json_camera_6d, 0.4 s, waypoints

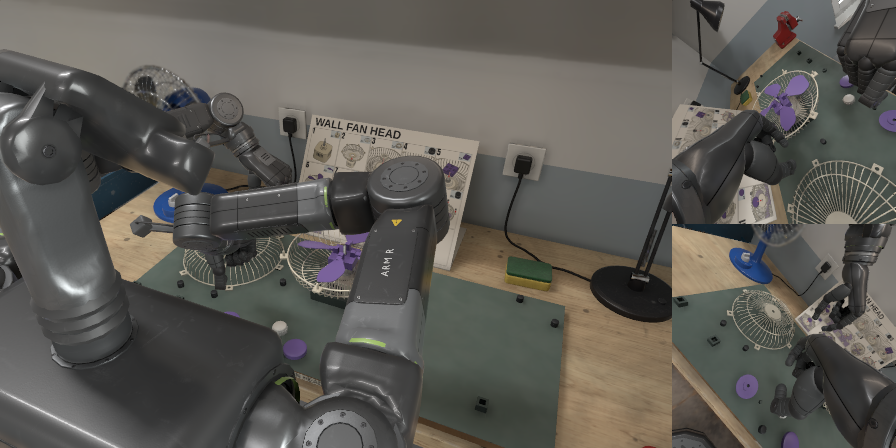R -199 95 896, 2 82 58, 9 -57 81, 18, tips 16 24 106, 17 70 107, 6 44 74, -10 40 65, -22 39 59. L -136 -25 1023, 1 84 55, -91 -22 35, 11, tips 15 -28 124, 15 -66 126, 6 -44 74, -10 -40 66, -22 -39 59. Base. Camera 714, -1 -83 -55
{"right": {"position": [-0.199, 0.095, 0.896], "rotation": [-0.995, -0.035, 0.090, 0.094, -0.575, 0.813], "gripper": 0.018, "thumb": [0.016, 0.024, 0.106], "index": [0.017, 0.070, 0.107], "middle": [0.006, 0.044, 0.074], "ring": [-0.010, 0.040, 0.065], "little": [-0.022, 0.039, 0.059]}, "left": {"position": [-0.136, -0.025, 1.023], "rotation": [-0.417, 0.500, -0.759, -0.909, -0.220, 0.354], "gripper": 0.011, "thumb": [0.015, -0.028, 0.124], "index": [0.015, -0.066, 0.126], "middle": [0.006, -0.044, 0.074], "ring": [-0.010, -0.040, 0.066], "little": [-0.022, -0.039, 0.059]}, "base": [0.000, 0.000, 0.000]}

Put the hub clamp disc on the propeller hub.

{"right": {"position": [-0.212, 0.165, 0.938], "rotation": [-0.998, -0.030, 0.060, 0.067, -0.575, 0.816], "gripper": 0.018, "thumb": [0.017, 0.024, 0.106], "index": [0.017, 0.071, 0.107], "middle": [0.006, 0.044, 0.075], "ring": [-0.010, 0.040, 0.066], "little": [-0.021, 0.039, 0.059]}, "left": {"position": [-0.136, -0.025, 1.023], "rotation": [-0.417, 0.500, -0.759, -0.909, -0.220, 0.354], "gripper": 0.011, "thumb": [0.015, -0.028, 0.124], "index": [0.015, -0.065, 0.126], "middle": [0.006, -0.044, 0.074], "ring": [-0.010, -0.040, 0.065], "little": [-0.021, -0.039, 0.059]}, "base": [0.000, 0.000, 0.000]}
